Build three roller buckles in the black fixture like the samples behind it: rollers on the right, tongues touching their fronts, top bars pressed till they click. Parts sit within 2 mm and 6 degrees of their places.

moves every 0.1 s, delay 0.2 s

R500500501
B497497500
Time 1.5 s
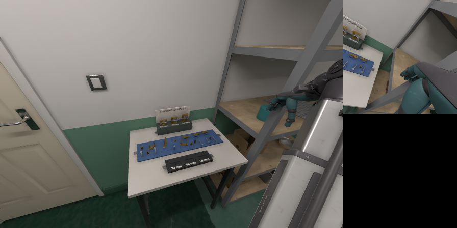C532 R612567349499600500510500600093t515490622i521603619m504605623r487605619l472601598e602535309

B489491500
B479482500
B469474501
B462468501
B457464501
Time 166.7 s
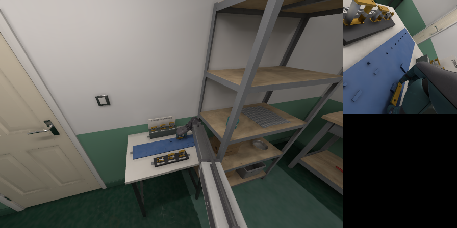C532 R520691439493597525402499478029t515514622i515581623m506536587r491531578l482532570e549639411

Rt500497500i500501500
Rt500502500i500496500m500500499r500500499l501500500
Rt500507499i500491500m500498496r500499496l501500497
Rt500509499l502499496
Ri500492500m500498496r500499496l502499496
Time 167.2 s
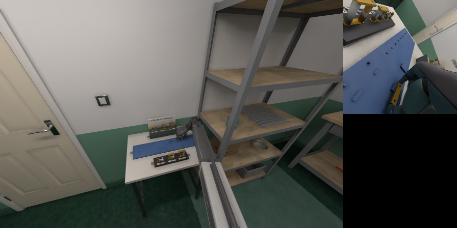C532 R520691439494597525402499478028t515514622i515579623m506536586r491531578l482532570e549639411

Rm500498496r500499496l502500496
Rm500498496r500499496l501499496
Rm500499496r500499496l501499496
Rm500499496r500499496l501499496
Rm500499496r500499496
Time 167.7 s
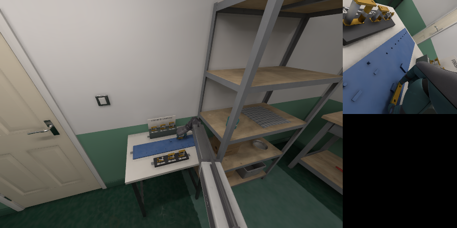C532 R520691439494597525402499478025t515515622i515578623m507532578r492529571l484530561e549639412

Rm500499496r500499496l500500498
R501500500m500499496r500499496
hold
R501501500m500500497r500500496l500501499
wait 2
R498492496m500501498r500501498l501501500
R493484489
R483483475500499500500
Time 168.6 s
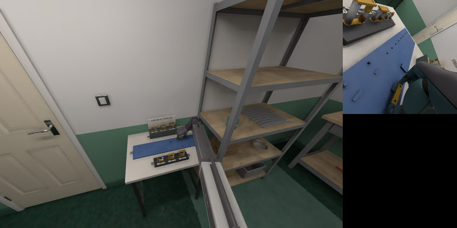C532 R520691439494597525402499478024t515516622i515578623m507531571r492528565l483531557e549639411

R475488463
R470490456500499500500
R469490455
R470490456499498500500
R470491456
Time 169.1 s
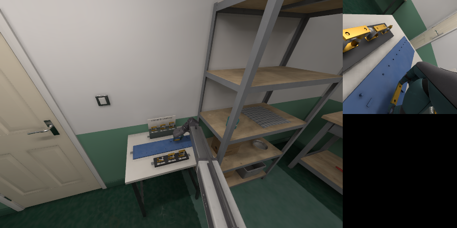C532 R510685425494597525403500477025t515516622i515578623m507532569r492529565l483531556e540633397

R470491456499498501500
R470491456
R470490456
R470491456500498500500
R471493457
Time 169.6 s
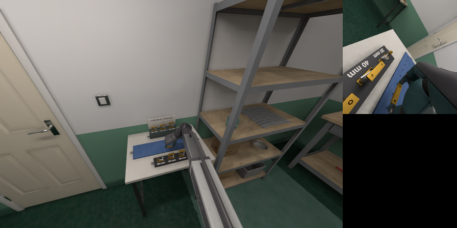C532 R492679399493597525403499475025t515516622i515578623m507532569r492529565l483531556e524628370

R474497462499498501500
R482506475
R491515487
R498512497
R501505500
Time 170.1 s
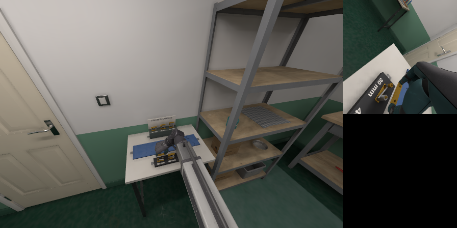C532 R479679380492597525404499472025t515516622i515578623m507532569r492529565l483531556e515629355

hold
hold
R502501501
R502502501
R501503501501499500500
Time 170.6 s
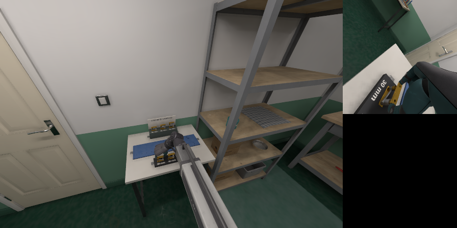C532 R479681380492597524404499472025t515516622i515578623m507532569r492529565l483531556e515630355

R501503500
R501502500
R501502501
hold
hold
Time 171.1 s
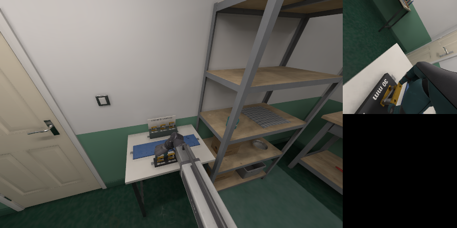C532 R479683380492596525404499471025t515516622i515578623m507532569r492529565l483531556e515632355

hold
Rt500504499i501496500
Rt499500500i500499500r500500501
Rt500499500i500501500r500500501
Rr500500499
Rt500499500i500501500r500500499
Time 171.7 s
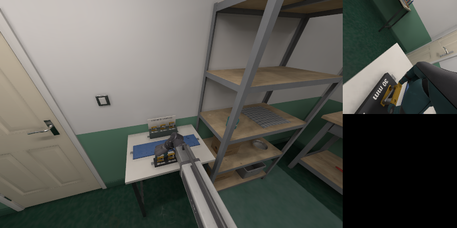C532 R479683380492596525404499472026t514514622i515579623m507532569r492529566l483531557e515632355

Rt500499500i500501500
Rt500499500
Rt500498500i500502500m500500503r500500502l500500502
Rt500497500i500503500m500502509r499501507l499501505
Ri500503500m500501511l499500505
R501496500i500502500r499502508l499500509
R501488500m500502507l500500508
R501483500i500501500m500503505r500501504l500501507
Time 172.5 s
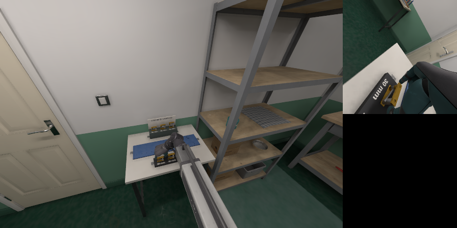C532 R479683380492596525404499472033t514511622i515583623m507533577r492529571l483532561e515632355

R502483501i500501500m499503504
R501487501m499501503r500500501
hold
R501499500m500500501l500500501
hold
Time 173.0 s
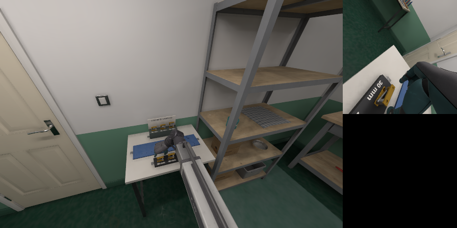C532 R479675380492596525404499472035t515510622i515585623m506536586r491531578l482532569e515626355

hold
Rt505502501i500502500m500501501
Rt530518500i501514497m499507514r499503507l500501502
Rt551541488i504539485m497548536r497522529l497506514
Rt548562470i506547474m498586526r493571536l487536532
Rt518570457i507535476m499594497r493595512l479573519
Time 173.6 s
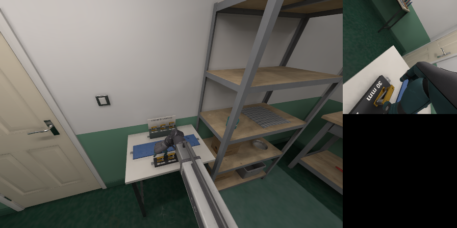C532 R479675380492596525404499471034t547527622i517603619m505549607r490537591l481533575e515626354

Rt488556463i508516486m501561481r495582484l481577493
Rt480531479m501525484r498538481l490549480
Rt489509496i502498503m500505495r500509492
Rt497494505i494478518m499484511r500494505l500503497
Rt495480511i490448527m499439518r502461519l501487510
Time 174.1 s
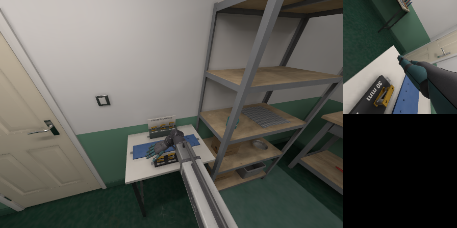C532 R479675380492596525404499471022t558602575i526637596m504643604r483636599l460618584e515626354

Rt485467511i494427519m501410498r505418506l509447518
Rt474458502i498437505m503419471r507411477l517424498
Rt473463494m503455465r506442466l516435477
Rt481476495l516468472
Rt491489498i501496499l508492485
